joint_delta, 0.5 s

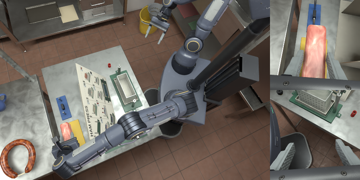R joints 9 -5 -12 132 25 53 67, 304 -188 246, 16 62 -77, 97 -26 0, 80. L joints 31 56 -26 38 47 83 74, 600 504 175, 39 -51 -77, -79 -61 0, 44. Torso joints 575. Base. Camera 324 526 1102, 0 -37 -93, -96 -25 10

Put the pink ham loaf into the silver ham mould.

R500500499500500500498500 L462420499411476616628497 B500500500
